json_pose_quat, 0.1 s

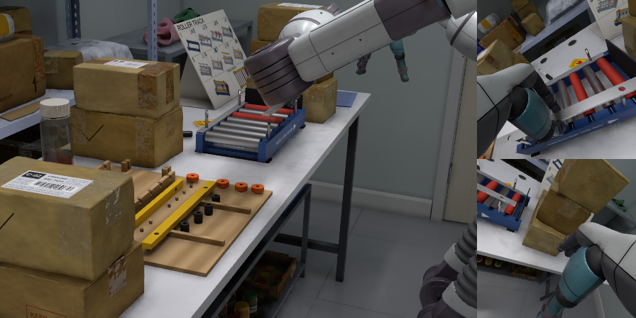R 304 -562 167, 0 0 -100, 94 -34 0, 119, tips 21 -14 152, 30 130 154, 6 130 155. L 542 -276 129, 4 0 -100, -100 -4 -4, 6, tips 21 -38 153, 24 -73 155, 9 -56 79. Base. Camera 146 1512 617, 26 -90 -34, -96 -29 3
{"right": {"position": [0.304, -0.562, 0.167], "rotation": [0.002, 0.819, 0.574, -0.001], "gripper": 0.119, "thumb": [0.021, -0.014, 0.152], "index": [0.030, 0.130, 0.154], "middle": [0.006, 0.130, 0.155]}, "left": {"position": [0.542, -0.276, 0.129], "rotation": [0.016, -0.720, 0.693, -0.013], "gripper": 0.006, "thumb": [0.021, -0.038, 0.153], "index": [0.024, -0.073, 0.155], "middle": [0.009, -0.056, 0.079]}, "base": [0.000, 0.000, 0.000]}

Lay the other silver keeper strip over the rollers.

{"left": {"position": [0.542, -0.275, 0.124], "rotation": [0.007, -0.717, 0.696, -0.017], "gripper": 0.000, "thumb": [0.022, -0.047, 0.151], "index": [0.026, -0.064, 0.152], "middle": [0.009, -0.055, 0.080]}}
